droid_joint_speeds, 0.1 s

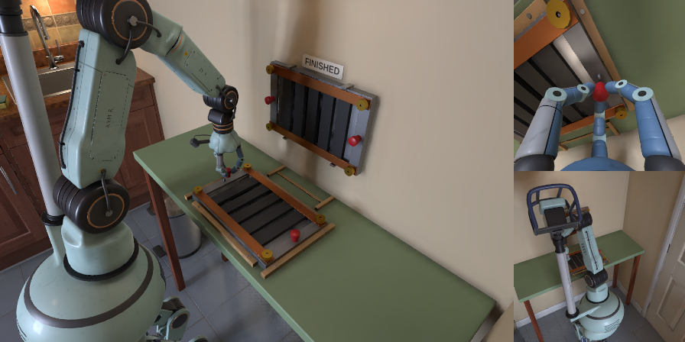R joints -11 9 123 -3 39 -18, 363 75 65, 0 0 -100, 85 53 0, 19, tips 0 -16 146, 16 9 146, -15 9 146. Torso joints 252. Base. Camera -75 -644 677, 49 64 -59, 78 -62 -2

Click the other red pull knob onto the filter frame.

[-0.04, -0.03, 0.11, -0.01, -0.08, 0.05, 0.98, 0.000, 0.036, -0.014, -0.043, -0.015, -0.033, 0.039, -0.032, -0.039, 0.000, 0.000, 0.000, 0.00]
